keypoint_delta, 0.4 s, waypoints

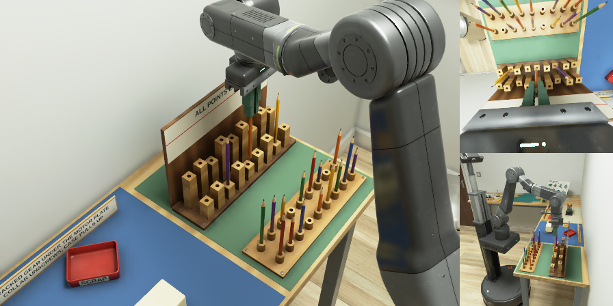R 39 686 847, 0 100 -1, -63 -1 -78, 6. Base. Camera 890, 0 69 72, 100 1 0

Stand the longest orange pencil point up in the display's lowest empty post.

R496514499495500497503500506 B500500500
